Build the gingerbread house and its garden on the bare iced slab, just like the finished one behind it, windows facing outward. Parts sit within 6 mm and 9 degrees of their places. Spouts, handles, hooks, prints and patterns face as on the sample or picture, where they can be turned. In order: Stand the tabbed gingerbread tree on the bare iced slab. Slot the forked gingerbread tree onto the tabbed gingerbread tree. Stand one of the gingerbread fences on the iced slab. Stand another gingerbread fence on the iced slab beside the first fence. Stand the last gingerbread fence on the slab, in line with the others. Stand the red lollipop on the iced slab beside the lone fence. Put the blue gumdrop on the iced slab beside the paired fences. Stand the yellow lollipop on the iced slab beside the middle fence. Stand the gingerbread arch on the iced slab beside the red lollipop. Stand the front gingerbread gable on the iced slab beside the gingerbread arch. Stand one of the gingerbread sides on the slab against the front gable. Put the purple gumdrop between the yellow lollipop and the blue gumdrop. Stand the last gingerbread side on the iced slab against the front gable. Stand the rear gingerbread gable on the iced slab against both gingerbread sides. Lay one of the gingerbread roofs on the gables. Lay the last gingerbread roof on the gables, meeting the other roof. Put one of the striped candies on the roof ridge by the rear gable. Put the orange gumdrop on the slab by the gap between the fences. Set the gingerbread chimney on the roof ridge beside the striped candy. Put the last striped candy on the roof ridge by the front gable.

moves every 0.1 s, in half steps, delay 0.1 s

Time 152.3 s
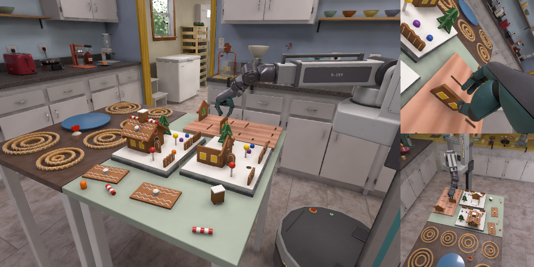C525 R530591505510598518410501544022t515529622i523566623m506566622r491531578l482532570e576540487

R500526500502500500500m500501500
R500532500t500506499i500499500m500498500r500500498l501500499
R500532502t500501500i501500500m500500501r500500499l500500501
R501528504i500499500
R500520502t500504499i500499500m500499500l501500500
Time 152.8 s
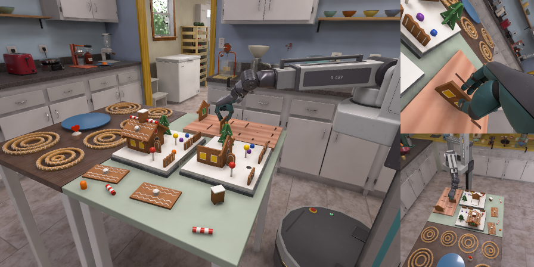C525 R530598505510598519410500544018t515533622i524566623m506565623r491531578l482532570e576545487

R500510502t500499500i500500501m500498500l501501501
Rt499500500
Rt500497501i500498500m500499500
Rt500502501i500496500m500497500
Rt500504500i500493499m500494500
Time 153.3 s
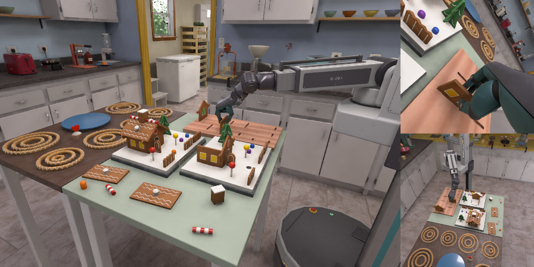C525 R530600505510598519410500544017t515532622i524565623m506564623r491532578l482532571e576547487

Rt500505500i500494499
Rt500505500i500495499m500494500
Rt500504500i500495499m500494500
Ri500495499m500494500
Rt500502499i500499500m500498499
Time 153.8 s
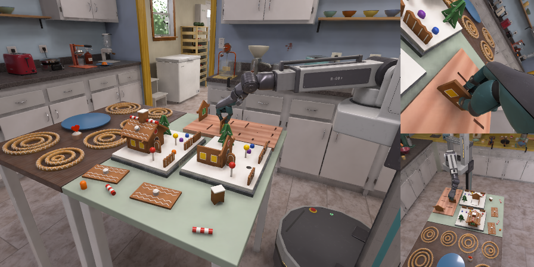C525 R530600505510598519410500544005t515537623i524557622m506556624r491532578l482532571e576547487

Rt501508497i499499500m500497498l501500499
Rt501513495i499497499m499496497r500499496l501499497
Rt501514495i499495499m499494497l502499496
Rm499493496r500499496l502499496
Rm500493497r500499496l502500496
Rr500499496l501499496
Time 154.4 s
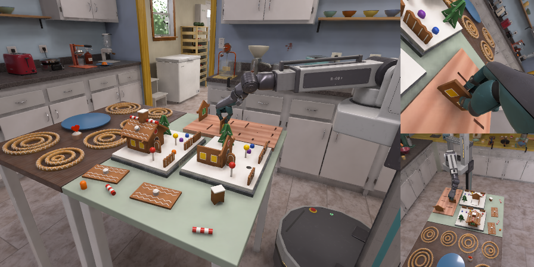C525 R530600505510598519410500544003t515538622i524556622m506556623r491531575l483531566e576547487

Rt501512495r500499496l501499496
Rr500499496l501499496
R500494502r500499496l501500497
R500484502r500499496
R500470502r500499496l500501498
